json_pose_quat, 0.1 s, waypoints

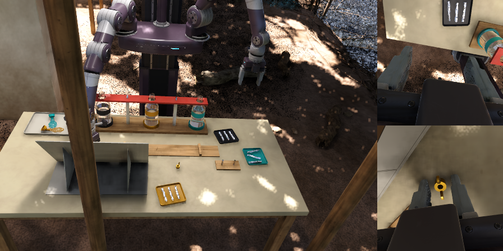R 497 -322 17, -1 1 -100, -62 -78 0, 34. L 324 433 338, 0 0 -100, 1 -100 0, 82. Base. Camera 1591 -37 1071, -77 12 -62, 8 99 10
{"right": {"position": [0.497, -0.322, 0.017], "rotation": [0.002, -0.944, 0.330, 0.004], "gripper": 0.034}, "left": {"position": [0.324, 0.433, 0.338], "rotation": [0.002, 1.000, 0.006, -0.001], "gripper": 0.082}, "base": [0.000, 0.000, 0.000]}

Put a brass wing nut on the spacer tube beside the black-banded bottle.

{"right": {"position": [0.497, -0.322, 0.013], "rotation": [0.003, -0.946, 0.323, 0.001]}, "base": [0.000, -0.001, 0.000]}
